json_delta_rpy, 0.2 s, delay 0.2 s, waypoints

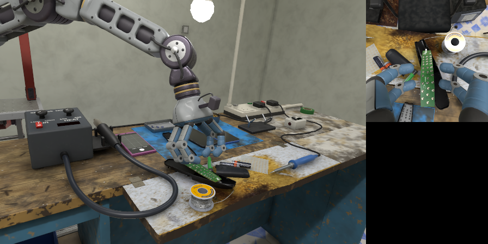R 1000 492 44, 42 6 -91, 14 -99 0, 46, tips 18 -31 131, 18 31 131, -18 31 131, -18 -31 131. Camera 1404 160 315, -79 53 -33, 53 84 7

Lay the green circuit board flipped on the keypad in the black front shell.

{"arm": {"position": {"x": -4.4, "y": -0.7, "z": 4.8}, "rotation": {"roll": -2.9, "pitch": -1.5, "yaw": 9.3}, "grip": 0.37, "thumb": {"thumb_x": 0.0, "thumb_y": 0.2, "thumb_z": 0.0}, "index": {"index_x": 0.0, "index_y": 0.0, "index_z": -0.1}, "middle": {"middle_x": 0.0, "middle_y": 0.1, "middle_z": -0.1}, "ring": {"ring_x": 0.0, "ring_y": -0.8, "ring_z": 0.0}}}
